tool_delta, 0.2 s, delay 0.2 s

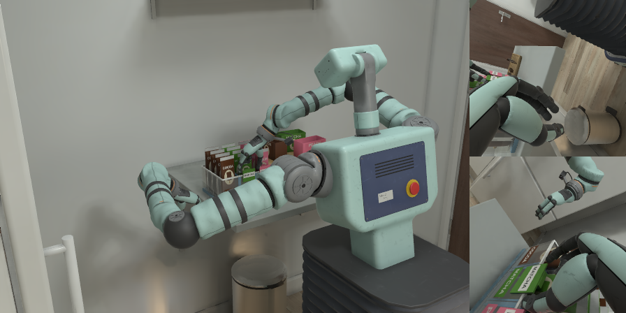R 35 581 1533, -13 97 22, -87 -1 -49, 37, tips 13 5 104, 13 74 105, 5 37 62. L -156 680 1389, -2 93 36, -96 8 -27, 13, tips 12 -27 104, 21 -53 105, 5 -52 105. Base. Camera 701, -1 33 94, 100 2 0

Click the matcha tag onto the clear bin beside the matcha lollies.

R501500505500500500497t500504500i500497500m500500499 L500500500500500500501t500500500i500500500m500500500 B500500500
